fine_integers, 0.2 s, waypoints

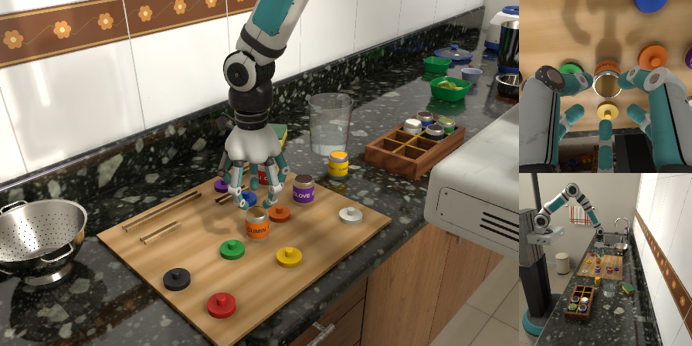R 536 138 968, 0 0 -100, -87 -49 0, 56, tips 0 -36 147, 34 -11 147, 21 29 147, -21 29 146, -34 -11 147. Base. Camera -30 664 1463, 63 -60 -50, -70 -71 -3
53628,13841,96789,-27124,15829,64,5624,0,-3627,14709,3422,-1115,14673,2131,2921,14672,-2108,2911,14645,-3431,-1096,14678,0,0,0

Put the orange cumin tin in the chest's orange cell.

53617,13614,96787,-27129,15826,61,5691,0,-3636,14708,3378,-1073,14669,2188,2983,14665,-2073,2950,14637,-3484,-1148,14674,-1,-1,0
